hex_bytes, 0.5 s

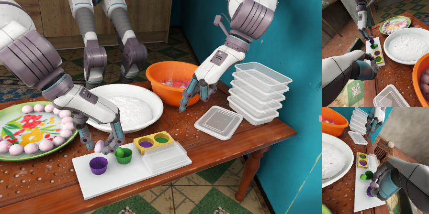R -114 418 470, 0 100 1, 100 0 -3, 18, tips 21 38 152, 33 76 154, 9 76 154. L 167 366 648, 9 97 21, 72 -21 67, 0, tips 44 -96 117, 41 -136 149, 7 -50 81. Camera 504, 5 53 85, 100 -9 0

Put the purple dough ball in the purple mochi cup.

7838048067E880B90BDB9800800800800800800800800800800801800800800800FFF800800800800800800800800800
